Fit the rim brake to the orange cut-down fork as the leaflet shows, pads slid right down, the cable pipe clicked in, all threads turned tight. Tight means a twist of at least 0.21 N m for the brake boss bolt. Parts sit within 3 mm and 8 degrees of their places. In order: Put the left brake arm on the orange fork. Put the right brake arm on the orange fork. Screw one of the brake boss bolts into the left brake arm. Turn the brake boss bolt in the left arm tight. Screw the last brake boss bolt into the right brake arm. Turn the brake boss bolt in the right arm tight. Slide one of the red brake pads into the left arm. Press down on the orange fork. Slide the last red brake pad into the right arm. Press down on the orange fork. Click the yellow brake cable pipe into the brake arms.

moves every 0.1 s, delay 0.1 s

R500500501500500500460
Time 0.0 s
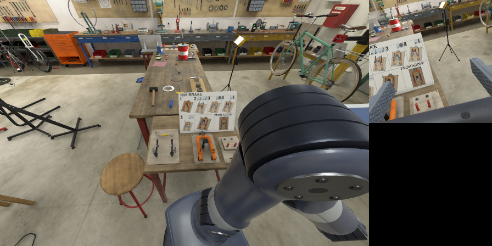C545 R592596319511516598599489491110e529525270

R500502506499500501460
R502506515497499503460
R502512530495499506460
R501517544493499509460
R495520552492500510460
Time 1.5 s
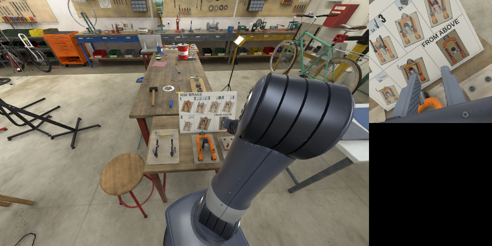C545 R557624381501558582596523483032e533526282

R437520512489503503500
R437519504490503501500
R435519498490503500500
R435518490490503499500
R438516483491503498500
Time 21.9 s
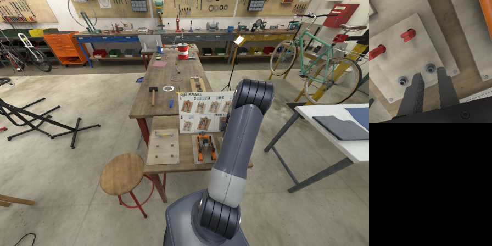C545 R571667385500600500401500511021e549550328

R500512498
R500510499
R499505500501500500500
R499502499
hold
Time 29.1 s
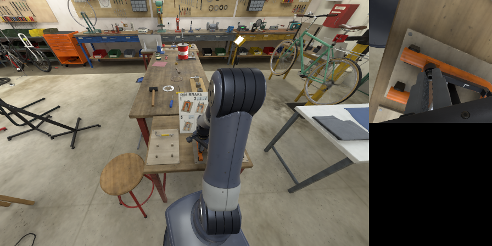C545 R524661356500600500439500579009e526533308

R500500499500556500500
R500500499499555500500
R500500499499556500500
R500500499500555500500
R500500499500555500500
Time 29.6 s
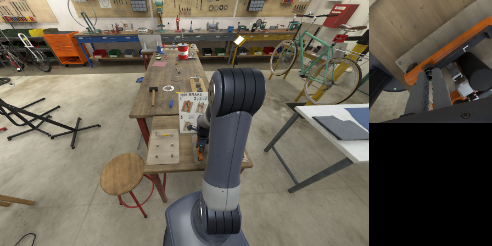C545 R524661356500600500538500593009e526533308

R500500499500555500500
R500500499500551500510
R500500499500533500509
hold
R501499500500502499500
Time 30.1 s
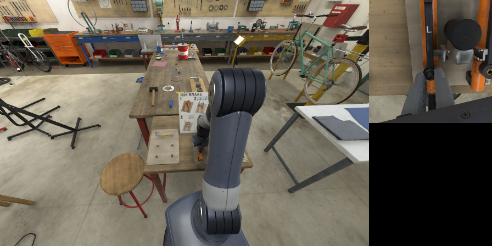C545 R524661356500600500596500529019e526533308

R501499500500496500500
R500499500500476500500
R500499499500456500500
R500499499500447500500
R500499500500444501500
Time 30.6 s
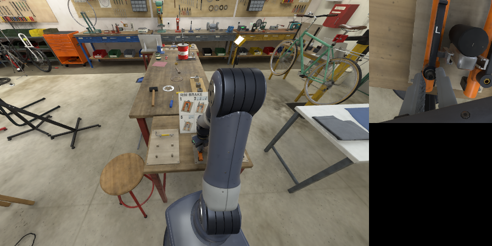C545 R524661356500600500582500558018e526533307

R500499500500445501500
R501500500500445500500
R501500499500445500500
R500500500500445500500
R500499500500445500500
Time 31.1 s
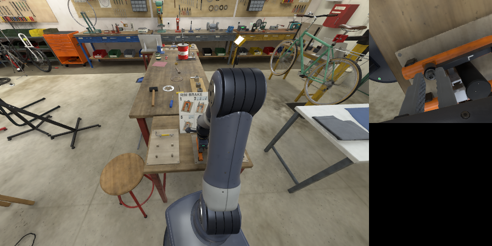C545 R524660356500600500491500600018e526533307

R500499500500444500500
R501500499500444501500
R501500499500445501500
R500500500500444500500
R500500500500445500500
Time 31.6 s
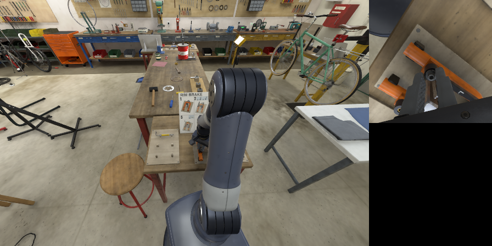C545 R524660356500600500410500544018e526533307

R500500500500445500500
R501499499500445500500
R500499499500444500500
R500500500500444500500
R500500500500444500500
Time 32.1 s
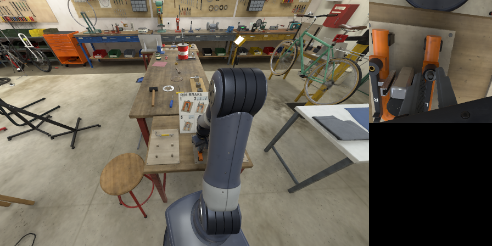C545 R524660356500600500416500446018e526533307

R501500500500446500500
R501500499500444500500
R500500499500444500500
R500499500500446500500
R500499500500445500500
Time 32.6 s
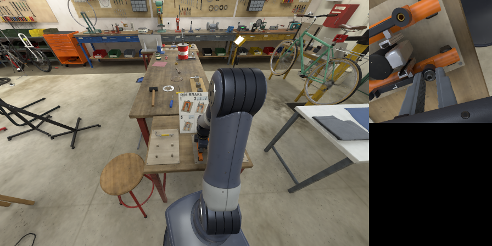C545 R524661356500600500504500400018e526533307

R500500500500445500500
R500500499500445500500
R501500500500445501500
R501499500500448501500
R500499500500468500500
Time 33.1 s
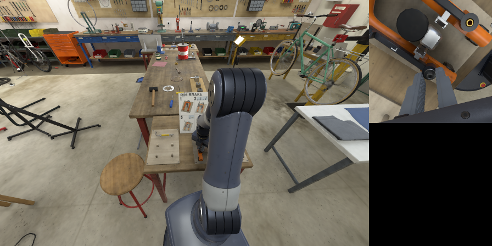C545 R524660356500600500588500453018e526533307

R500500499500489500500
R500500499500498500500
hold
R500499500500500500482
R501500500
